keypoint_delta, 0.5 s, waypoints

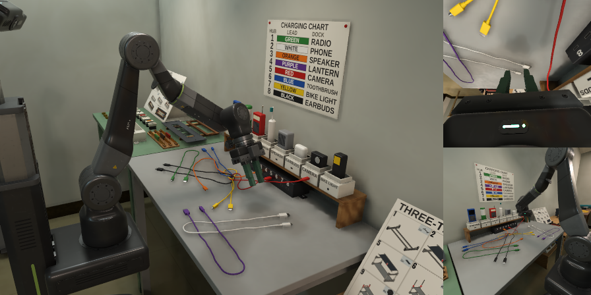R 120 507 1031, 32 87 -37, 76 0 65, 28. Base. Camera 610, 0 36 93, 100 -1 0

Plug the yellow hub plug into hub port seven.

R465538519421501504444501447 B500500500
